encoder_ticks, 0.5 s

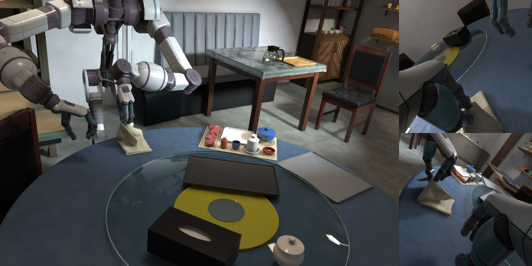R joints 95 60 -87 79 129 -59 -77, 742 -350 140, 3 14 -99, 20 97 15, 36, tips 21 30 153, 30 86 154, 6 86 154. L joints 67 18 -71 115 5 -97 72, 618 -121 116, 15 0 -99, -99 2 -15, 0, tips 22 -45 154, 31 -65 156, 6 -61 154. Torso joints 483. Base. Camera 2048 -608 794, -76 48 -43, 49 86 9
3129,2729,1063,2946,3516,1380,1172,36,21,30,153,30,86,154,6,86,154,2815,2250,1238,3356,2109,943,2867,0,22,-45,154,31,-65,156,6,-61,154,483,0,0,2048

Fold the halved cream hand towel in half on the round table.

3130,2730,1063,2946,3516,1379,1173,36,21,30,153,30,86,154,6,86,154,2796,2270,1167,3412,1961,943,2919,0,23,-64,148,29,-51,151,6,-58,152,482,0,0,2048
